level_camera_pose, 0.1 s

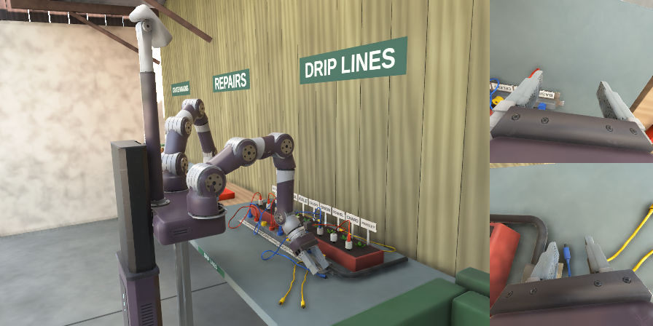R 243 592 1209, 48 69 -54, -75 1 -66, 47. L -186 481 1828, 0 100 0, -46 0 89, 94. Base. Camera 636, -1 17 99, 100 4 0
R561648552548569446425501434047 L454620707500600500454500589094 B500500500

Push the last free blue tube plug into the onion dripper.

R561650553554562443428500431047
